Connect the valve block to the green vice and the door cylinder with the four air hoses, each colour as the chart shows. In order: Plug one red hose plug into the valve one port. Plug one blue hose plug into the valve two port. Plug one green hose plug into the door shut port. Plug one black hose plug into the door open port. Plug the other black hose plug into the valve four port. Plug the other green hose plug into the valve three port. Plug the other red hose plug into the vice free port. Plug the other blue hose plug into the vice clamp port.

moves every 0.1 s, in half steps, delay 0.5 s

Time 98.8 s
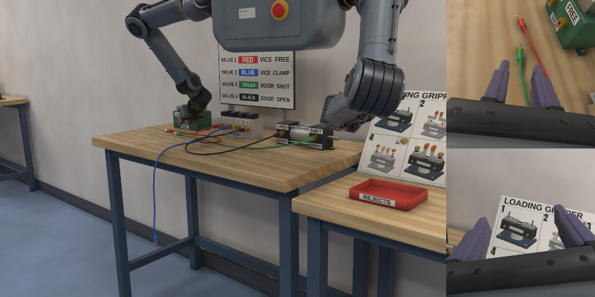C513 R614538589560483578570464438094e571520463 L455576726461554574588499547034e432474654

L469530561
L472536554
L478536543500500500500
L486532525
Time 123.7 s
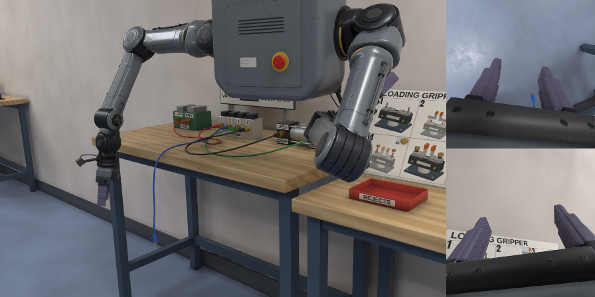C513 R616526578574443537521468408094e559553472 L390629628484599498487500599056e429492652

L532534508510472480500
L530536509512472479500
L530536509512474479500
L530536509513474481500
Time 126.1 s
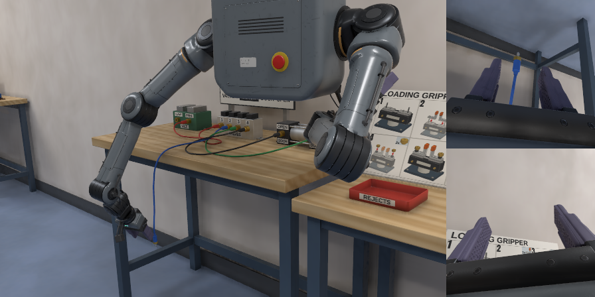C513 R616526578574443537521468408094e559553472 L421667640527578556410500543056e431545614

L508512523
L507506513
hold
hold
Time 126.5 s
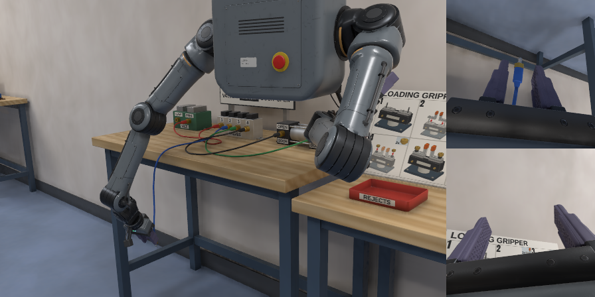C513 R616526578574443537521468408094e559553473 L426675649527578556410500543036e437553612

hold
hold
L500500500500500500464
hold
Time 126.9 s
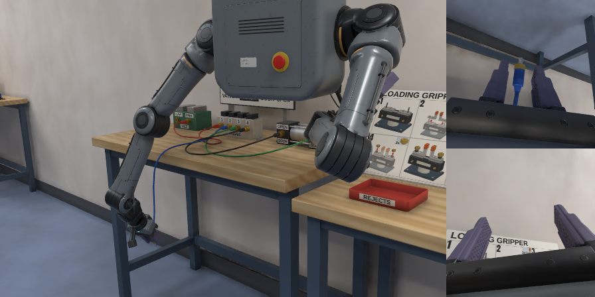C513 R616526578574443537521468408094e559553473 L428677653527579556410500543036e440555613

hold
hold
hold
hold
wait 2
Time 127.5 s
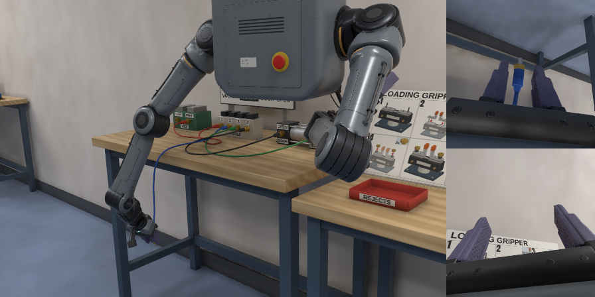C513 R616526578574443537521468408094e559553472 L427677652526579556410500543035e440555613

L495494497496504503500
L486482490493512503500
L473468487489520506500e471460542
L464458482487526509500e469450551
L461456485485530509500
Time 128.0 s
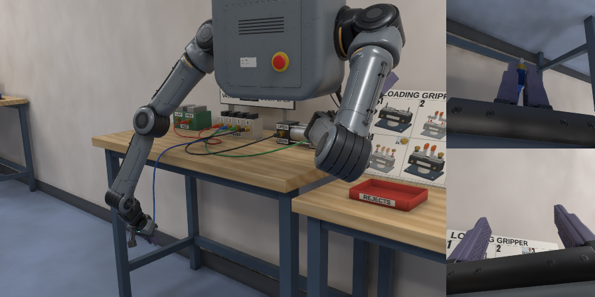C513 R616526578574443537521468408094e559553472 L428677652526579556410500543014e440555613

L462458485483532509500
L465462486484530511500
L465464488485530515500
L466464490487530515500
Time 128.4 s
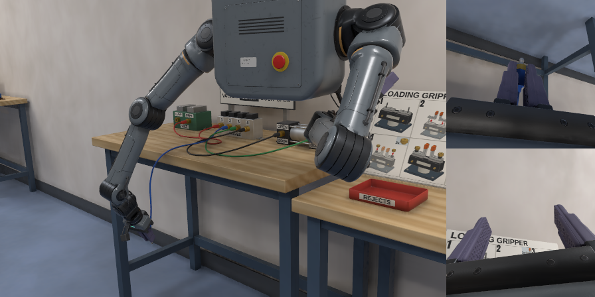C513 R616526578574443537521468408094e559553472 L422671649529584546416499555014e434546622

L464466493487530515500
L462466493487530517500
L462466493489530516500
L462466493489530516500
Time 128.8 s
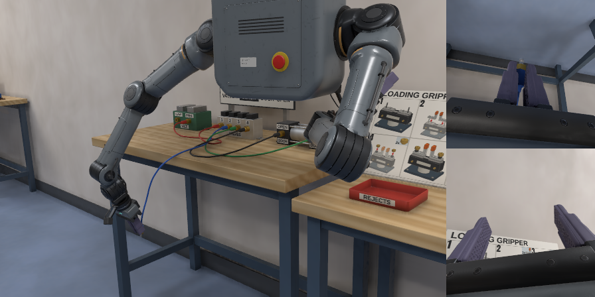C513 R616526578574443537521468408094e559553472 L415663646530590531429500571014e430537630

L462464493489530518500
L462464495492530520500
L465464497493532518500
L465462498493532518500
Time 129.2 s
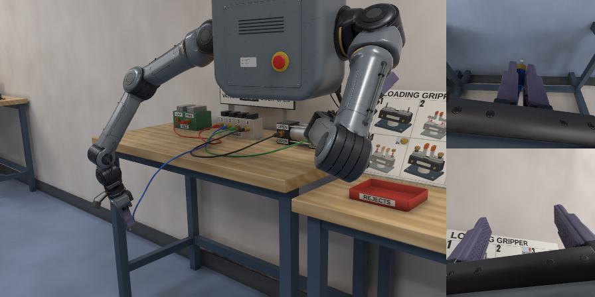C513 R616526578574443537521468408094e559553472 L407656645524596515448499585014e429526639

L464460503495530519500
L467458506495530519500
L467458510495532517500
L470458514497532517500
